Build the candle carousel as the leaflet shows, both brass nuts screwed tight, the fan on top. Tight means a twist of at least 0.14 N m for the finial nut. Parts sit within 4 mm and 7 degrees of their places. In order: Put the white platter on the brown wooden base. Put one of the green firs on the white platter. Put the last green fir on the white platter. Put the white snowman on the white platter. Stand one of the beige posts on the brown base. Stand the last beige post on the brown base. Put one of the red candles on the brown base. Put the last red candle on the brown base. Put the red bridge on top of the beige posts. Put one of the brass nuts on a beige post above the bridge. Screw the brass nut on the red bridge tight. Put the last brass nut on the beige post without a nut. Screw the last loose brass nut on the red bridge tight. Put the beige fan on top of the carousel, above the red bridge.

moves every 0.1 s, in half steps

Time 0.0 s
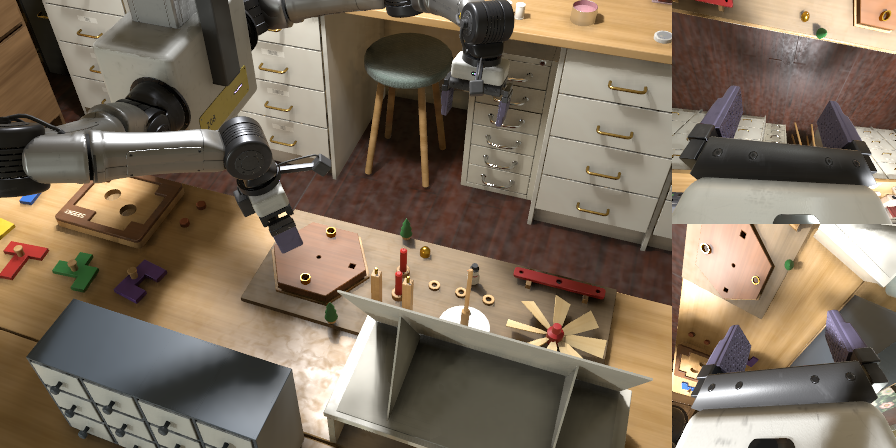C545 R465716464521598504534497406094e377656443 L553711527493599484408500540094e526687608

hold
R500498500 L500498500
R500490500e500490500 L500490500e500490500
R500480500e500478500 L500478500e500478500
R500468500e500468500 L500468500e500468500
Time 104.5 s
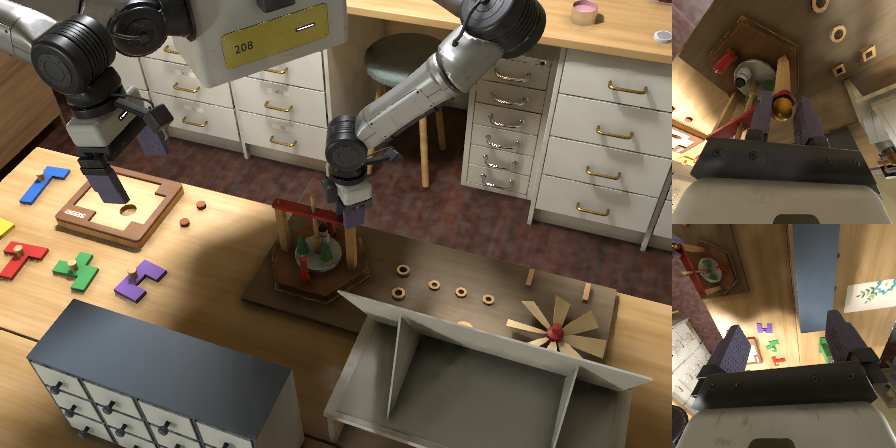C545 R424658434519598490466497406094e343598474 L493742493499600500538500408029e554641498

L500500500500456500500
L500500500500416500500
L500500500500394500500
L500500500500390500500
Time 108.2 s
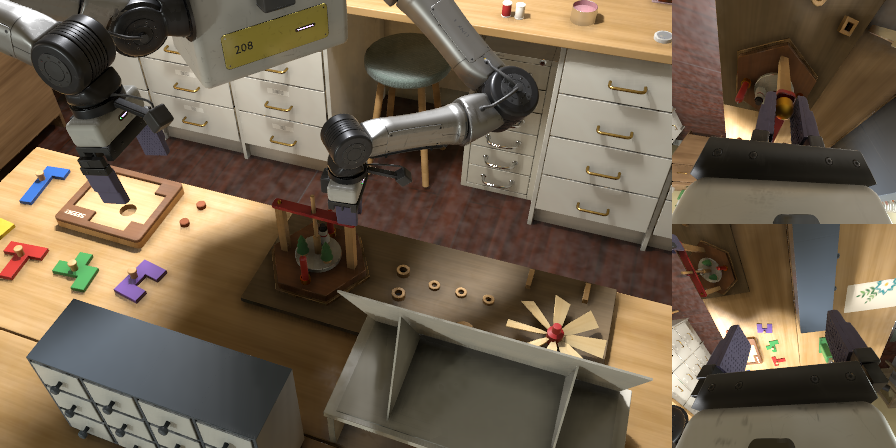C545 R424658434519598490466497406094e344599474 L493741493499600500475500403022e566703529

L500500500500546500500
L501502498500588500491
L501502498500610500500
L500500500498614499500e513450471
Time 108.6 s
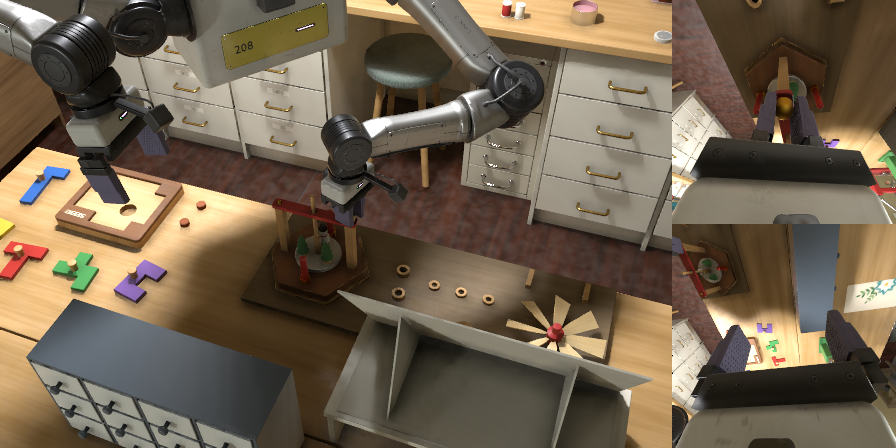C545 R424658434519598490466497406094e344599474 L493741493499600500429500429021e568697525

L500500500498614499500
L500502500498614499500
L500502500500614500500
L500502500500614500500
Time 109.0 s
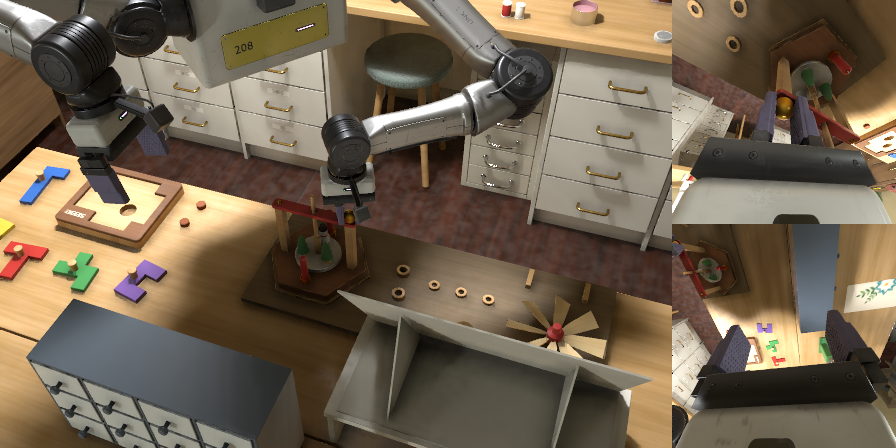C545 R424658434519598490466497406094e344599474 L493741493499600500400499505021e570687520

L502500501500614500500e503452475
L502500501499614497500
L500500500499614497500
L500500500498614499500
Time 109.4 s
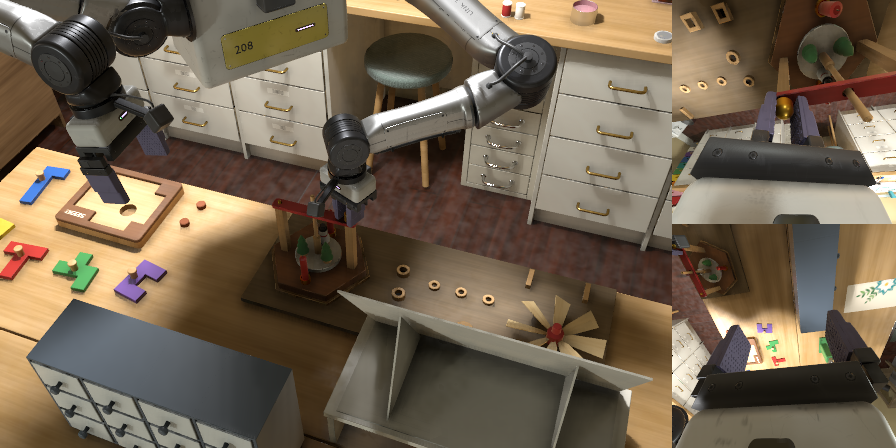C545 R424658434519598490466497406094e344599474 L493741493500600500436500577021e570678515

L501500498498616499500e494454476
L501500498498616499500
L501500498498614499500
L500500500498614499500
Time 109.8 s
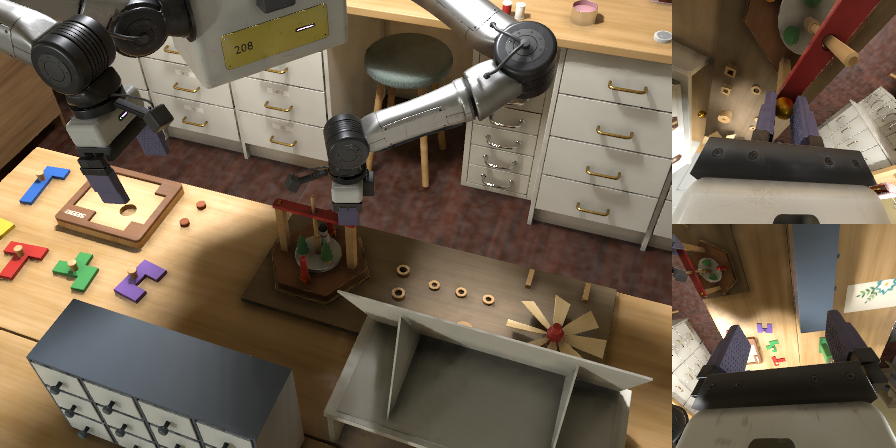C545 R424658434519598490466497406094e344599474 L493741493499600500514500599021e569669510

L500500500498614499500e485454477
L501500498498614499500
L501500498500614500500
L500502500500614500500
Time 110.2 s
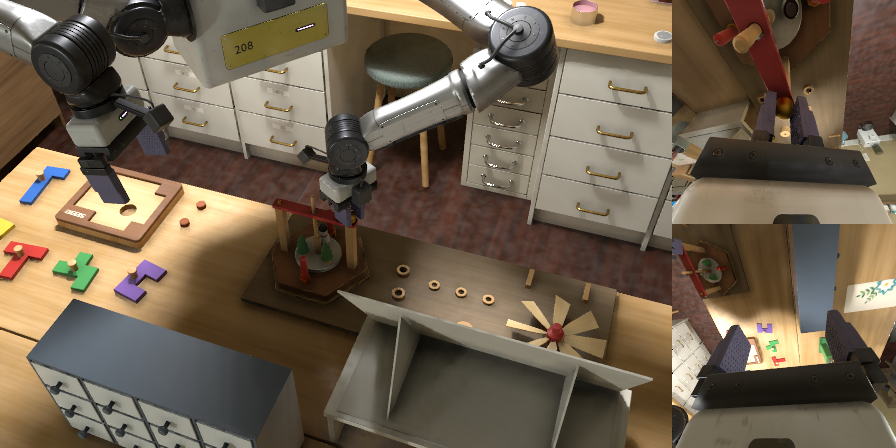C545 R424658434519598490466497406094e344599474 L493741493499600499576501564021e566660506

L500502500498614499500e480456480
L500500500498614499500
L500500500499614497500
L500502500501614498500
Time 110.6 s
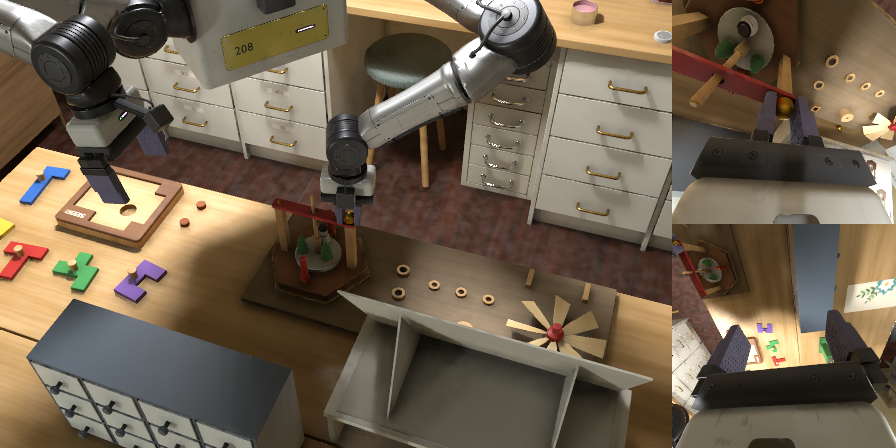C545 R424658434519598490466497406094e344599475 L493741493499600499597501477021e561651502

L500502500501614498500
L502500501498608499500e472458483
L502500501498570499500
hold
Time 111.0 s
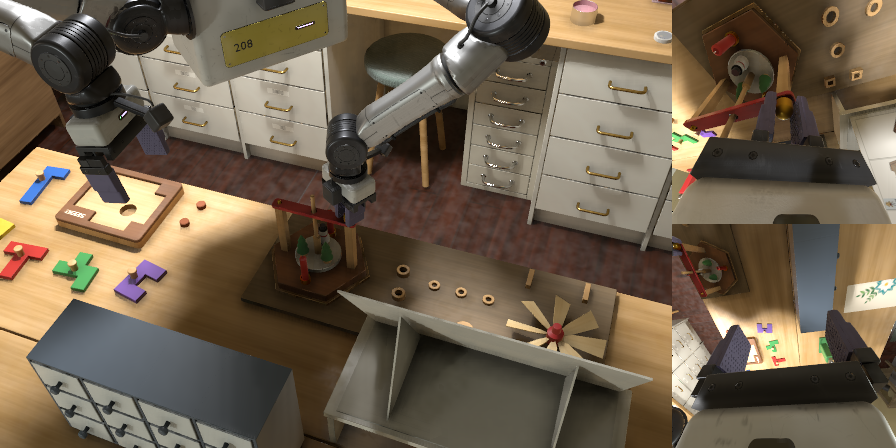C545 R424658434519598490466497406094e344597474 L493741493499600500559501419021e556643499

hold
hold
L498500499500500500515
L500500500500500500508
hold
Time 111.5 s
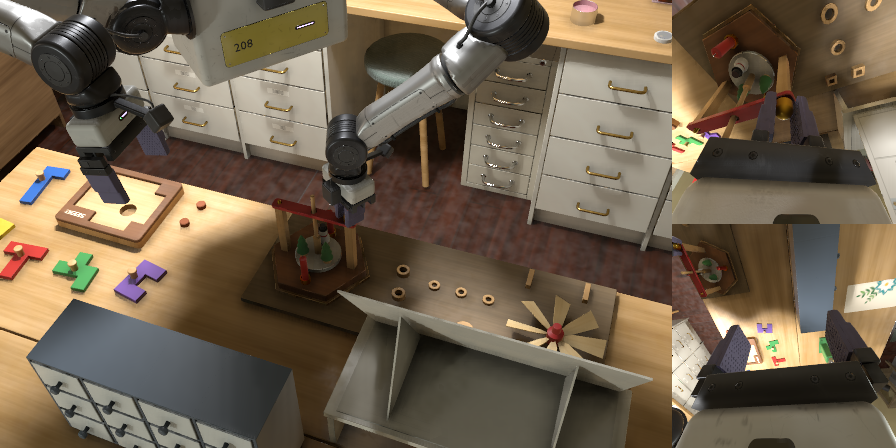C545 R424658434519598490466497406094e344598474 L493741493499600500558501418021e556643499

L500500500
hold
hold
L500500500500492500500
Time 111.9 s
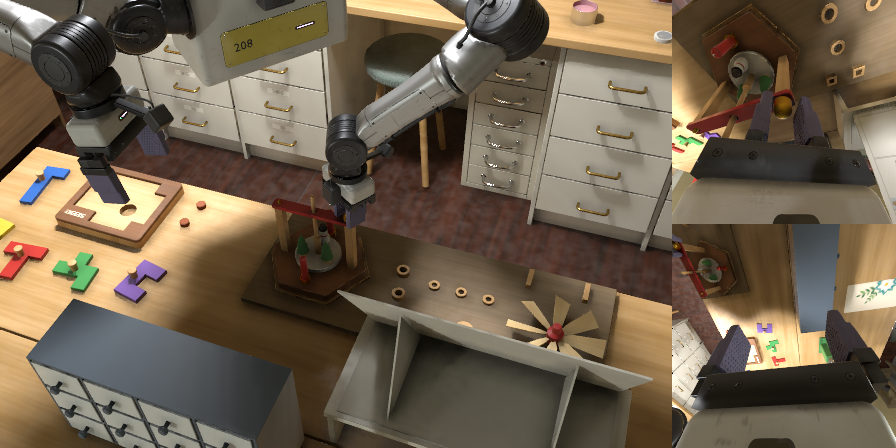C545 R424658434519598490466497406094e344598474 L493741493499600500558500419029e556643499

L500500500500458500500
L500500500500418500500
L500502500500398500500
L500502500502394501500e522536515
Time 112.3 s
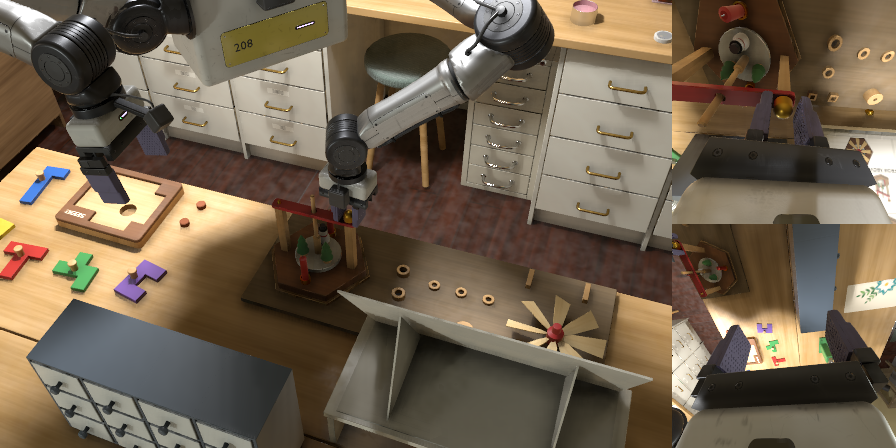C545 R424658434519598490466497406094e344598474 L493742493499600499593501464029e560649501

L500500500502394501500
L500498500500394500500
L500500500500394500500
L500502500500394500500
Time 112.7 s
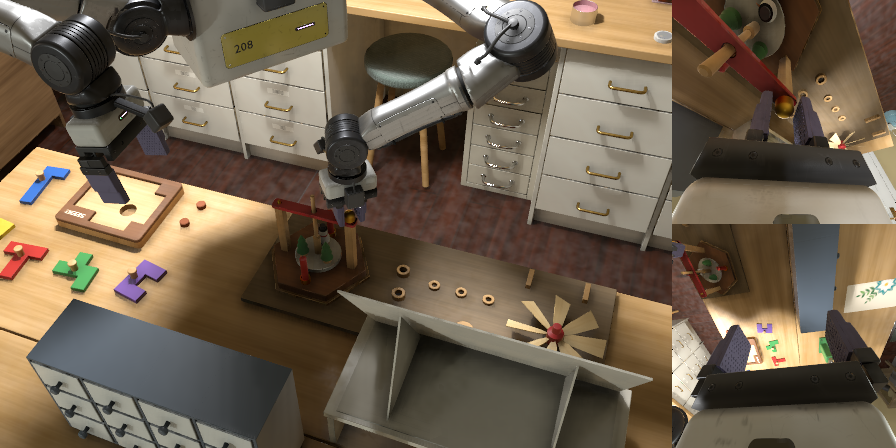C545 R424658434519598490466497406094e343598474 L493741493499600499592501540029e564657505

L500502500500392500500
L500500500500394500500e513536518
L500500500502394501500
L501500498502394501500
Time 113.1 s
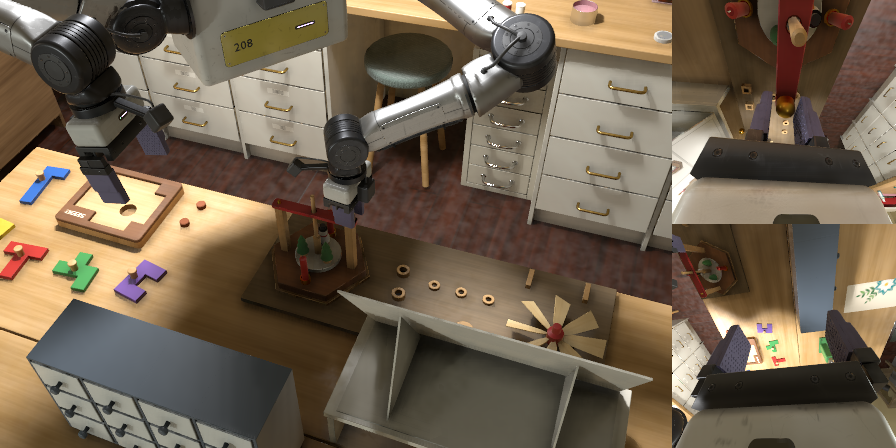C545 R424658434519598490466497406094e344598474 L493742493500600500538500593029e567665509

L500502500500394500500
L500500500500394500500
L499500502500394500500e507538520
L500500500500394500500
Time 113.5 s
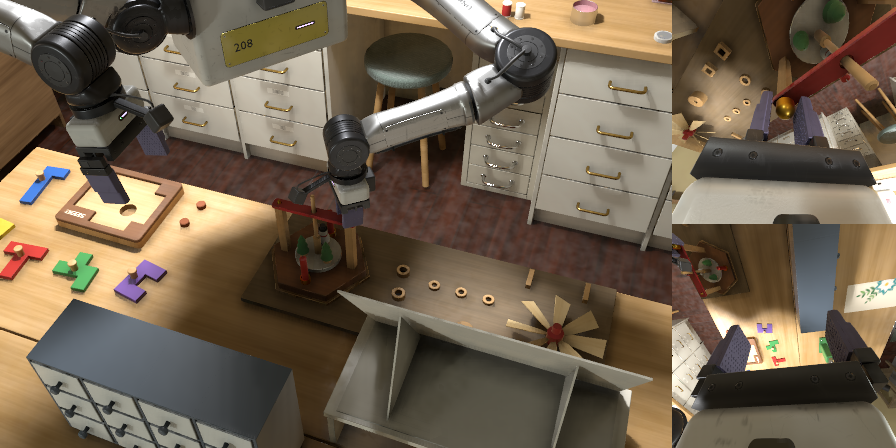C545 R424658434519598490466497406094e344598474 L493742493500600500462500592029e569674513

L500500500500394500500
L500500500500394500500
L500500500500394500500e501536520
L500500500500394500500
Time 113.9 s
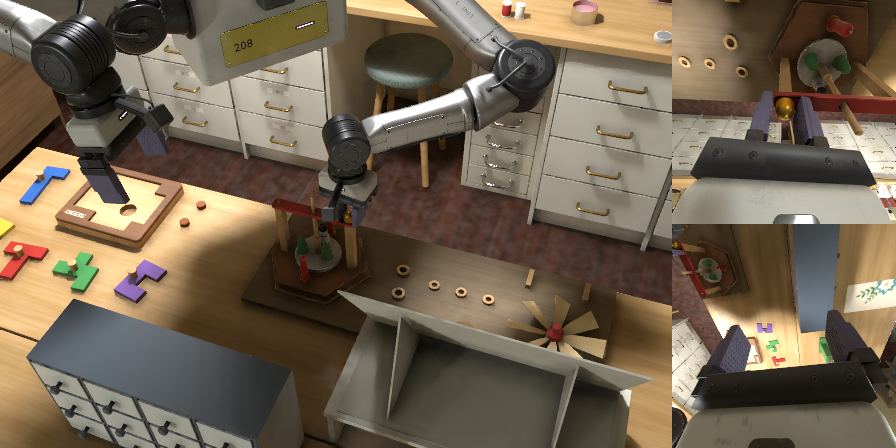C545 R424658434519598490466497406094e343598474 L493741493500600500412500548029e570683518

L500502500500394500500
L499502502500394500500
L500500500500394500500
L500500500500394500500e494538521
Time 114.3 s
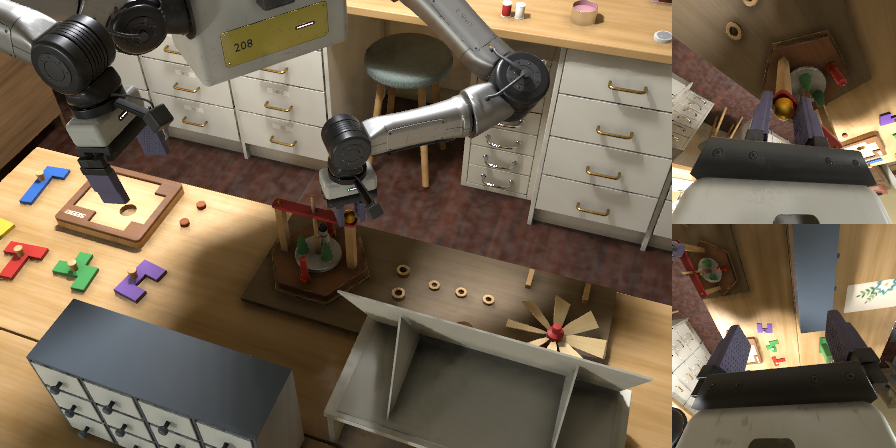C545 R424658434519598490466497406094e344598474 L493741493499600500407499464029e569692523

L500500500500394500500
L500500500502394501500
L500500500502394501500
L500502500500402500500
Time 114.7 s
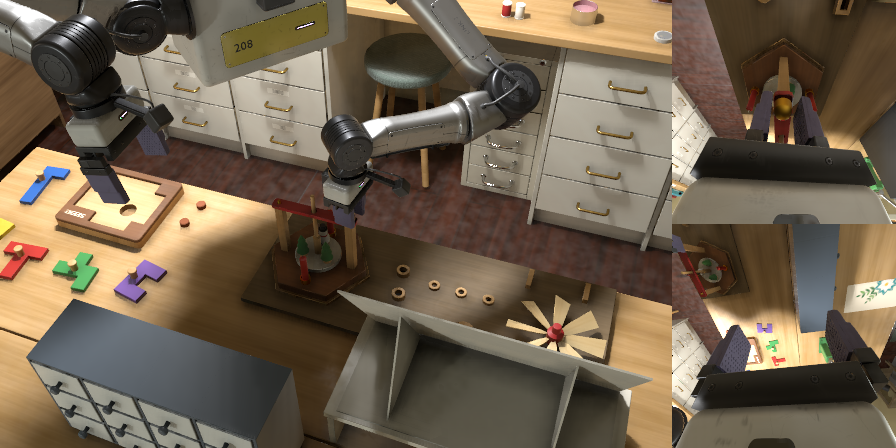C545 R424658434519598490466497406094e343598474 L493741493499600500458500409029e567701528

L500502500500438500500
L500500500500476500500
hold
hold
L498500499500500500485
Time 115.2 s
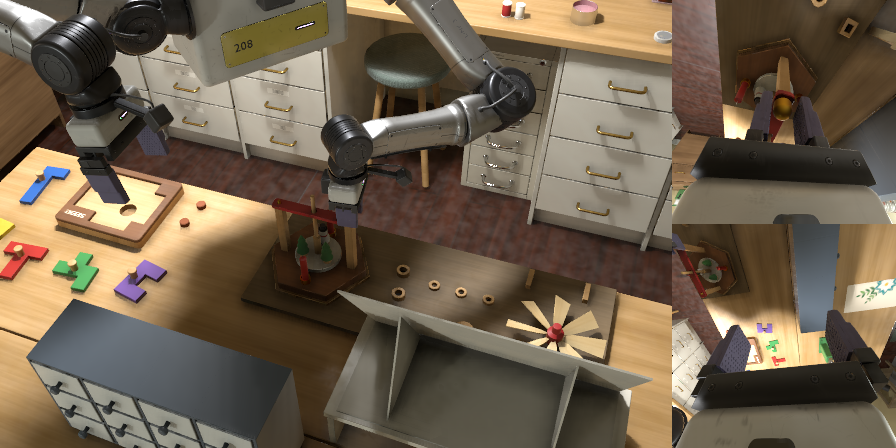C545 R424658434519598490466497406094e344598474 L493742493499600500476500403029e566704530

hold
L500500500
hold
hold
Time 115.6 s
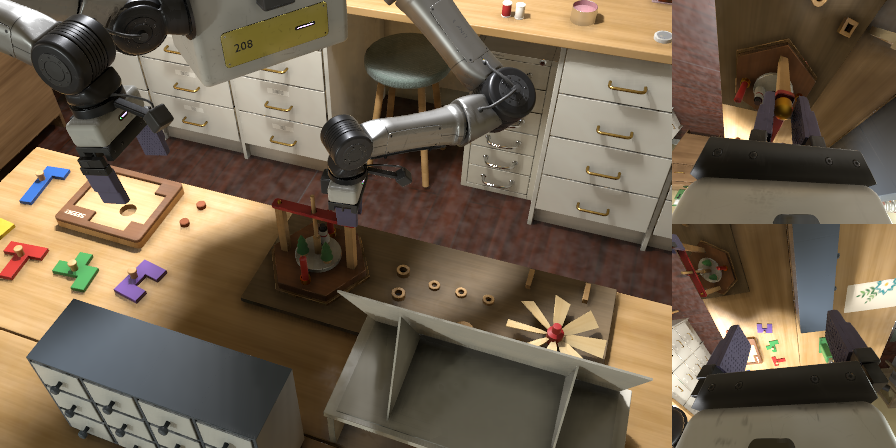C545 R424658434519598490466497406094e344598474 L493742493499600500476500403022e565704530

hold
L500500500500508500500
L500500500500546500491e509476486
L500500500500588500500
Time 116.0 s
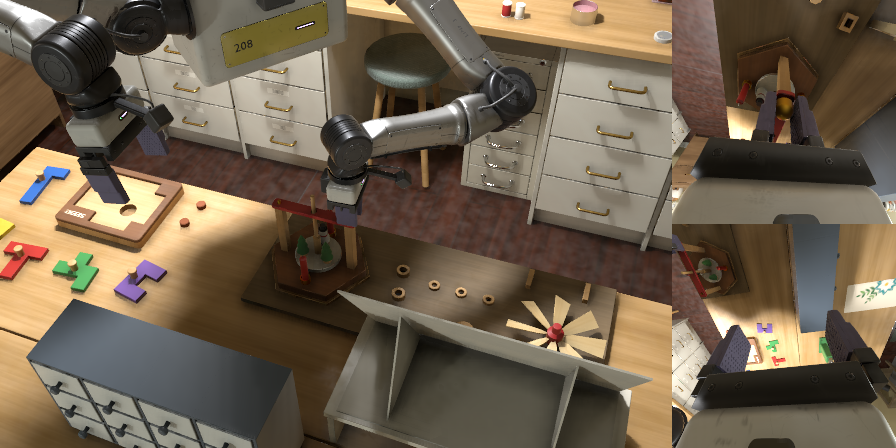C545 R424658434519598490466497406094e344598474 L493742493499600500464500407021e566702529

L500500500500610500500
L500500500498614499500
L500500500498614499500e511450470
L500500500500614500500
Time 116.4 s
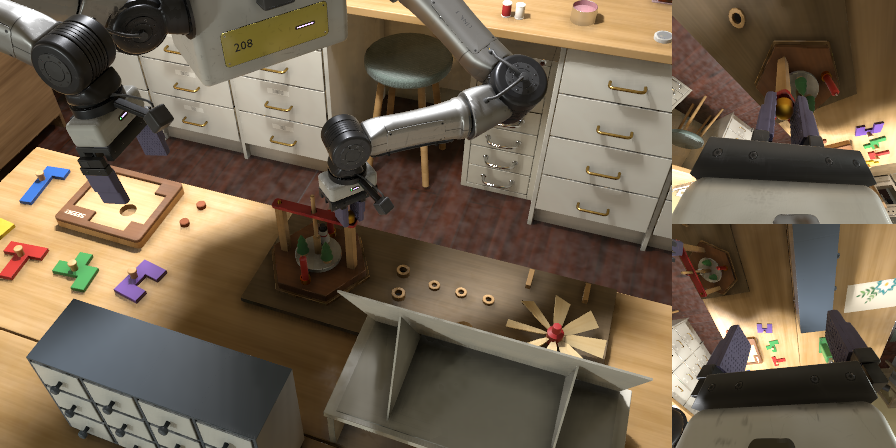C545 R424658434519598490466497406094e344598474 L493742493499600500412499453021e569693523

L502500501500614500500
L502500501498614499500
L502500501499614497500
L500500500499614497500e497450469
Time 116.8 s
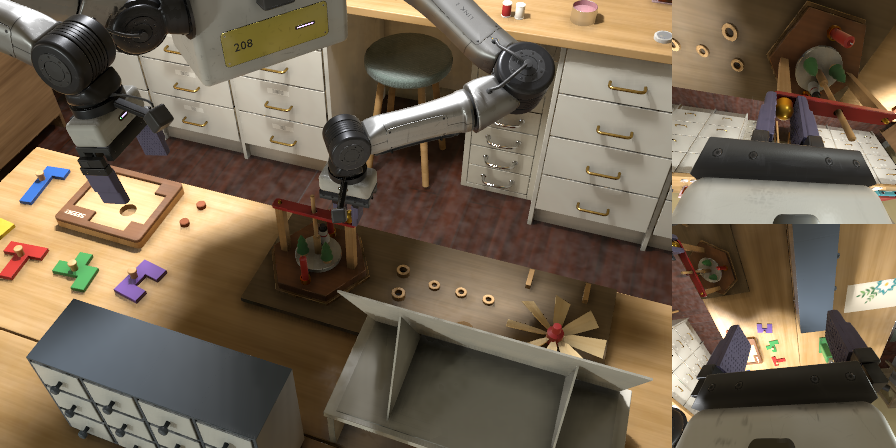C545 R424658434519598490466497406094e344598474 L493742493499600500410499543021e570684518

L501500498499614497500
L501500498498614499500
L501500498498614499500
L500500500498614499500
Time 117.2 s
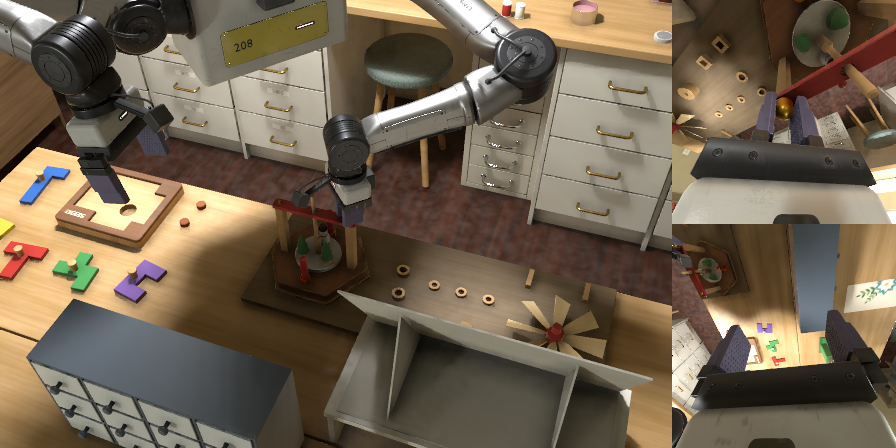C545 R424658434519598490466497406094e344598474 L493742493499600500461500592021e569674513

L500500500498614499500e491456478
L501500498498614499500
L501500498498614499500
L501500498500614500500e485454477
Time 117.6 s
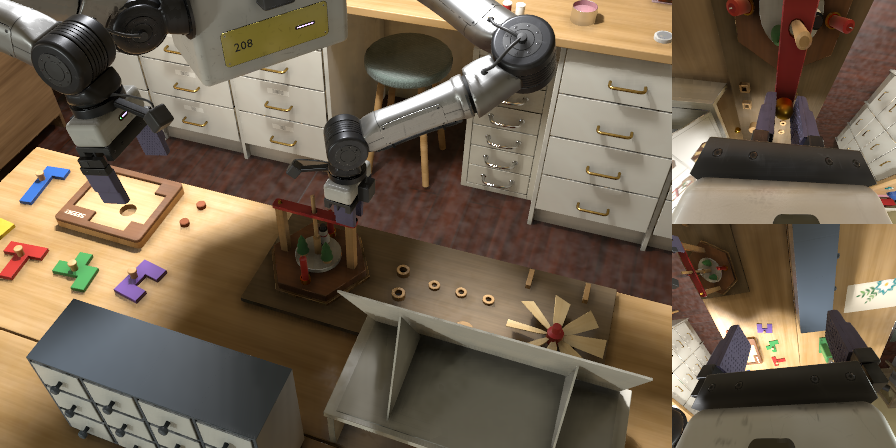C545 R424658434519598490466497406094e344598474 L493742493500600499551501586021e567665508

L500500500500614500500
L500500500498614499500
L500500500498614499500
L500500500499614497500e476456478
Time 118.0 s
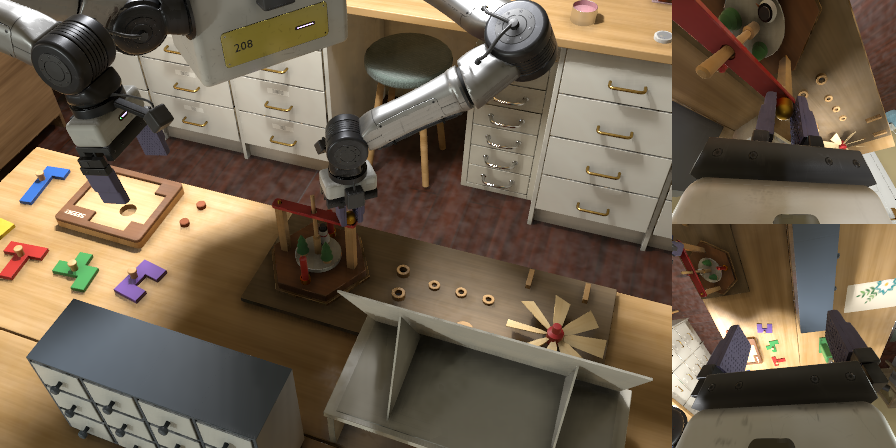C545 R424658434519598490466497406094e344598474 L493742493499600499598501520021e564656504

L500500500501614498500
L500500500501614498500
L502500501500614500500e473454481
L502500501498606499500
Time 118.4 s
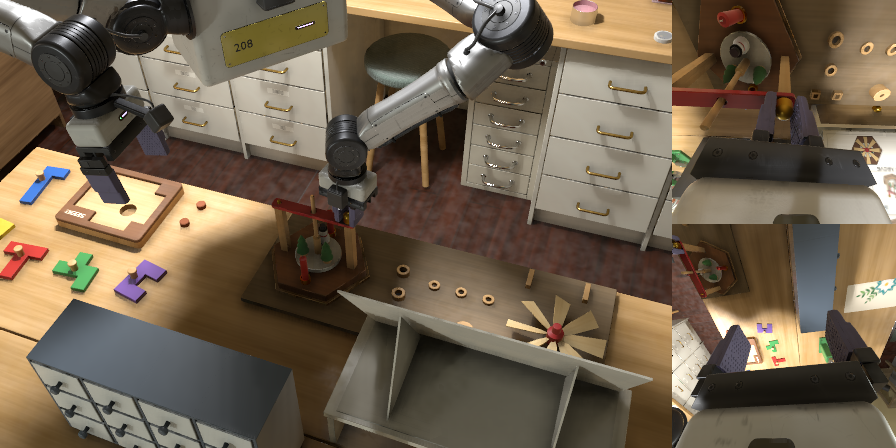C545 R424658434519598490466497406094e344597474 L492742493499600500586501449021e559647500

L501500498498568499500
hold
hold
hold
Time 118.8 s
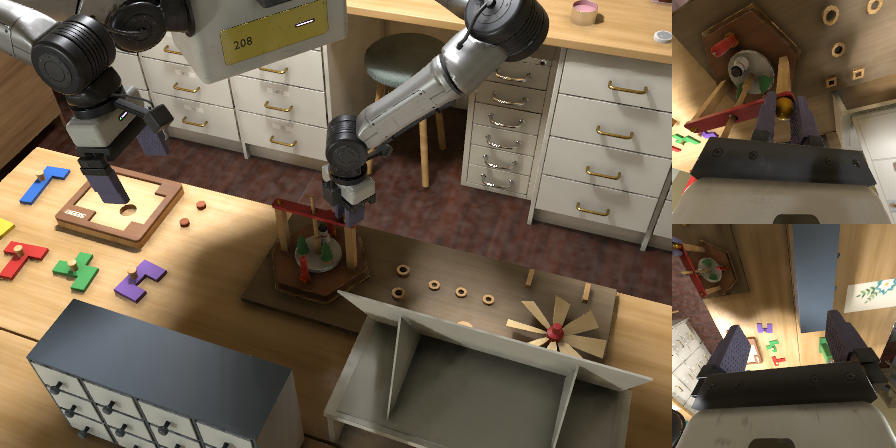C545 R424658434519598490466497406094e344597474 L493742493499600500560501420021e556644499

L500500500498500499514
L500500500498500499508
hold
hold
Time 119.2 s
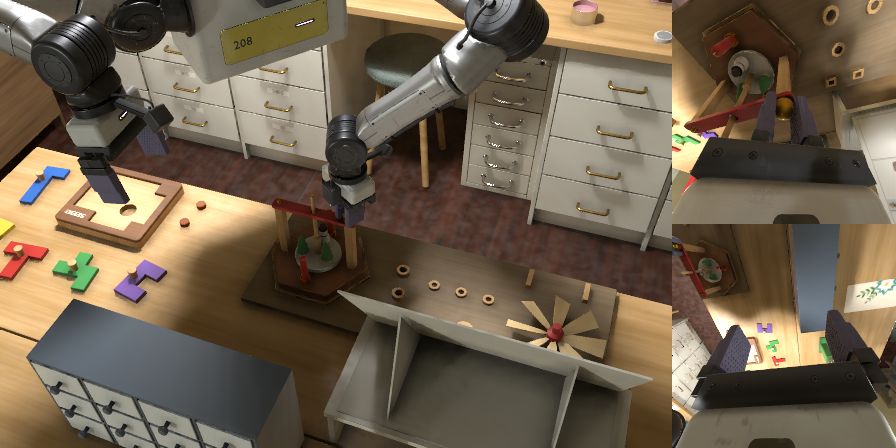C545 R424658434519598490466497406094e344597474 L493742493499600500560501420024e556644499

hold
hold
L500500500500476500500
L500500500500432500500
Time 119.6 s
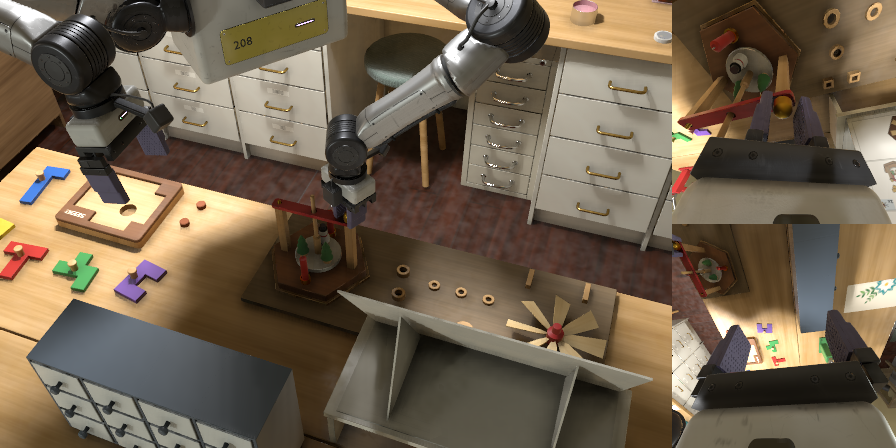C545 R424658434519598490466497406094e344597474 L493742493499600499569500428029e557644499

L500500500502398501500
L500500500502388501500
L500502500500386500500e522540517
L500502500500386500500
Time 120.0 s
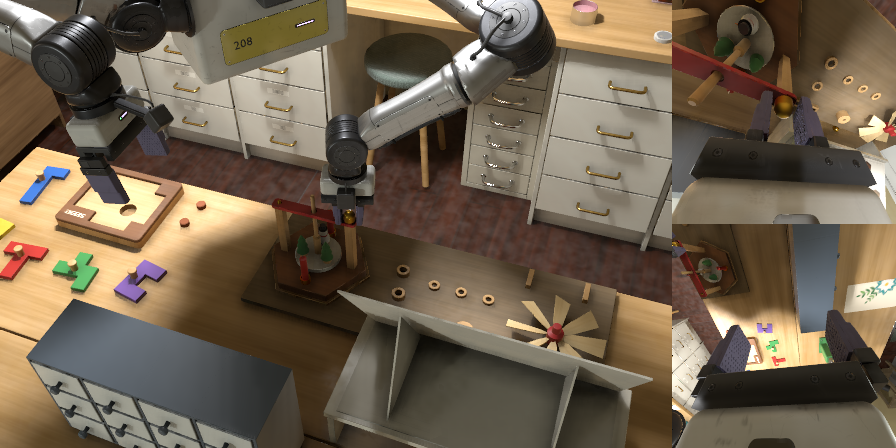C545 R424658434519598490466497406094e344597474 L493742493499600499600501501029e562653503

L500500500502386501500
L500500500502386501500
L500500500500386500500
L500500500500386500500e514540520
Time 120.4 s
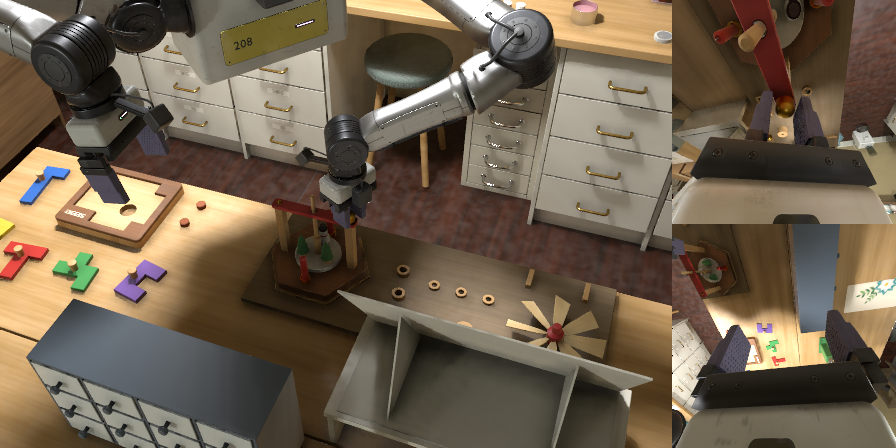C545 R424658434519598490466497406094e344597474 L493742493499600500567501575029e566662507

L500500500500386500500
L500502500500386500500
L499502502500386500500
L500500500500386500500e507542522
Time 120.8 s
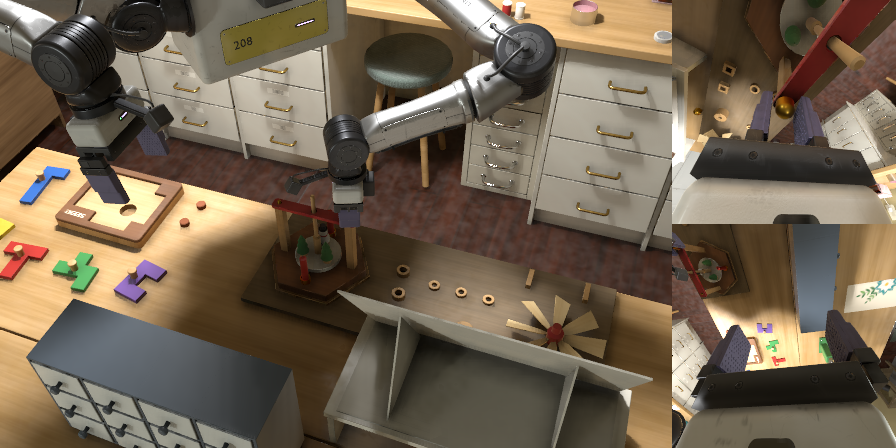C545 R424658434519598490466497406094e344597474 L493742493500600500490500599029e569672512

L500500500500386500500
L500500500500386500500
L500500500500386500500
L500500500500386500500e502540524
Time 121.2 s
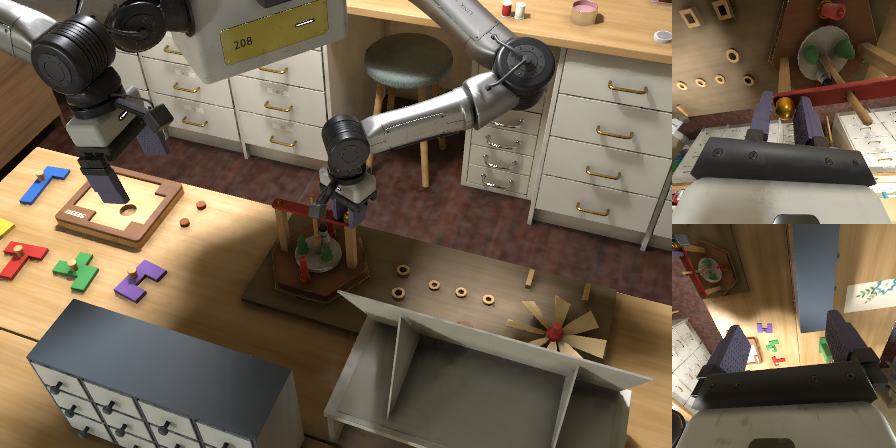C545 R424658434519598490466497406094e344597474 L493742493500600500419500559029e570681517

L500502500500386500500
L498500499500386500500
L498500499500386500500
L500500500500386500500
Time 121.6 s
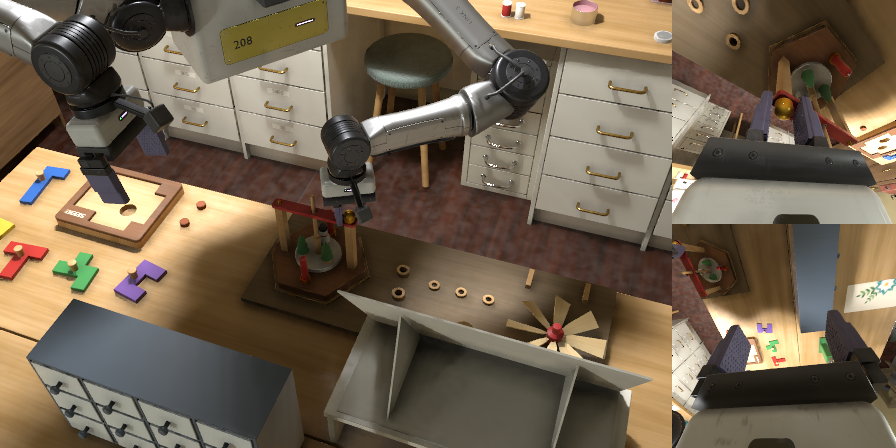C545 R424658434519598490466497406094e344597474 L493742493500600500402500480029e569690523

L500502500500386500500e493542525
L500502500500388500500
L500500500500388500500
L499500502500386500500
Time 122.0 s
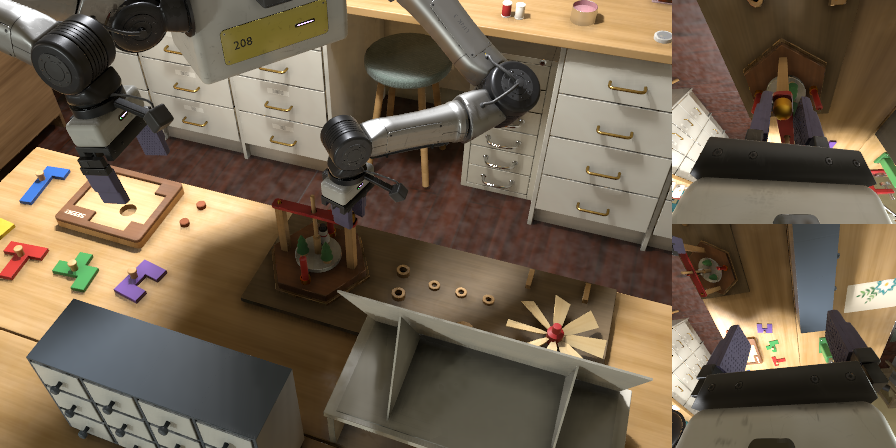C545 R424658434519598490466497406094e344597474 L493742493499600500448500414029e567700528

L500500500500410500500
L500500500500454500500
hold
hold
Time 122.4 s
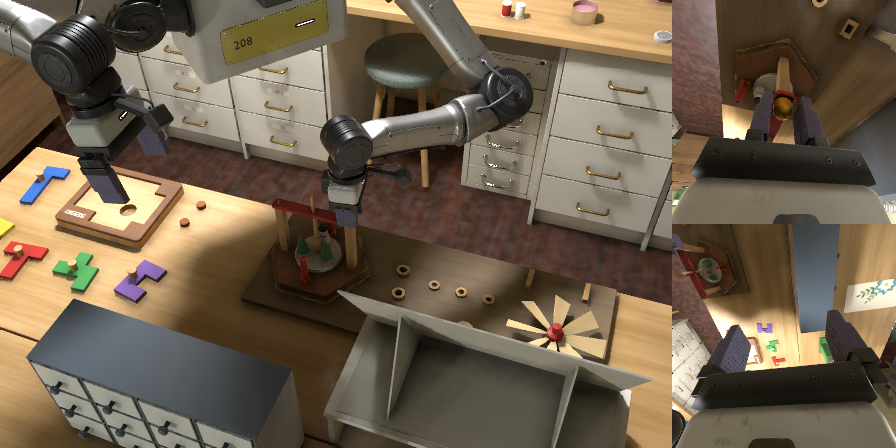C545 R424658434519598490466497406094e344597474 L493742493499600500477500403029e564705532

L500500500500502500485
L500500500
hold
hold
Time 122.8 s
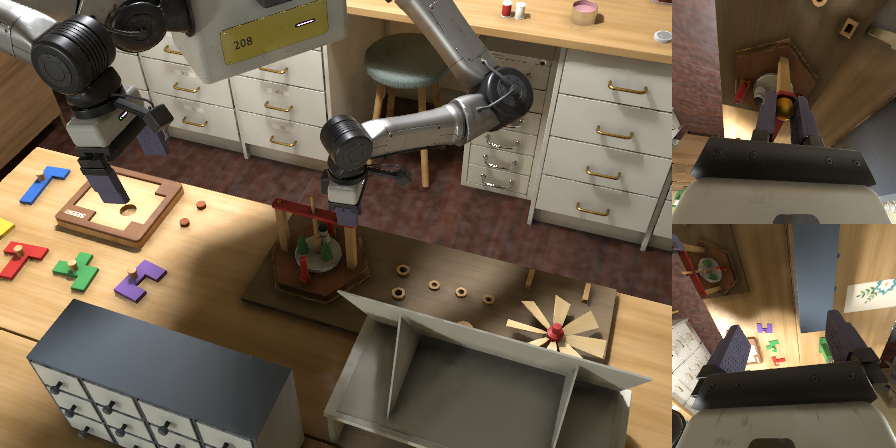C545 R424658434519598490466497406094e344597474 L493742493499600500476500403021e565705532

L500500500500508500500
L500500500500546500500
L500500500500588500492e516460474
L500500500500610500500
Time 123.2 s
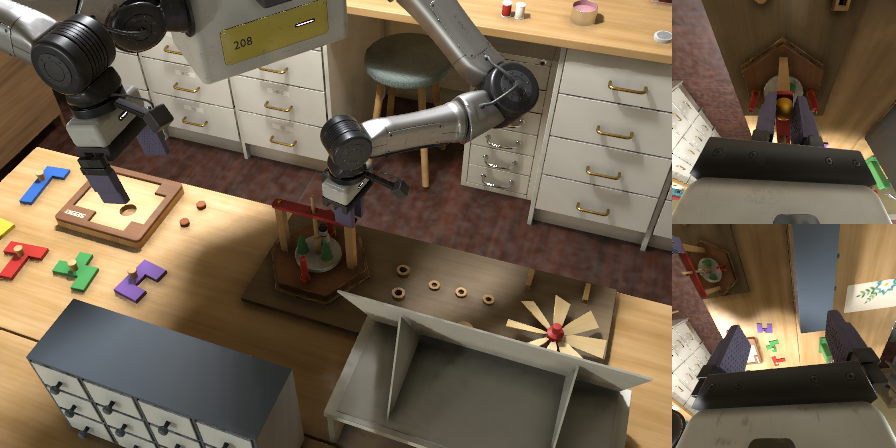C545 R424658434519598490466497406094e344597474 L493742493499600500438500421021e566701529

L500500500500612500500
L500500500498612499500
L500500500498614499500e509450469
L500500500500614500500
